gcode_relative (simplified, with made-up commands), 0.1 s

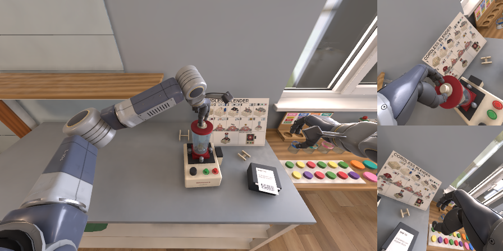R 483 -323 331, 33 -2 -94, 94 -10 33, 38, tips 15 20 124, 24 74 126, 6 74 125, -10 40 66, -22 39 60. L 576 1 308, 1 1 -100, -97 25 -1, 27, tips 15 -26 124, 24 -68 126, 6 -68 125, -10 -42 56, -22 -41 51. Base. Head 6 39. Camera 118 8 656, 77 9 -64, 11 -99 0

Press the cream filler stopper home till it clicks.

T1 G91 G1 X0.0 Y0.0 Z0.0 A0.0 B0.0 C0.0 S38.2
T2 G91 G1 X4.0 Y-0.6 Z2.1 A0.0 B0.0 C0.0 S31.9
T2 M100 (ring) 0.0 0.6 2.3
T2 M100 (little) -0.4 -0.3 1.2
